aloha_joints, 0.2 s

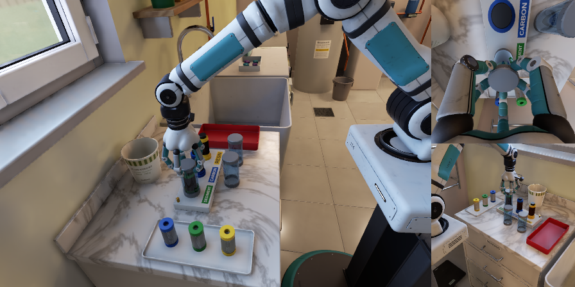R joints 0 36 87 0 56 -118, 662 -4 154, 0 0 -100, -47 88 0, 50, tips 0 -33 146, 33 -9 146, 19 27 146, -19 26 146, -30 -10 146. Torso joints 846. Base. Camera 479 556 650, 12 -80 -59, -99 -9 -8
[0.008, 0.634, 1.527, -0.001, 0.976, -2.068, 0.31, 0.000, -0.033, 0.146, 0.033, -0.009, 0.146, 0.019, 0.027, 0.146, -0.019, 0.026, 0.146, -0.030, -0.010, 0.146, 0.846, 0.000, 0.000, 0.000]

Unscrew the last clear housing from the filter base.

[0.012, 0.630, 1.530, 0.010, 0.980, -2.523, 0.22, 0.000, -0.001, 0.128, -0.010, 0.000, 0.117, -0.005, -0.010, 0.116, 0.008, -0.007, 0.117, 0.011, 0.004, 0.116, 0.847, 0.000, 0.000, 0.000]
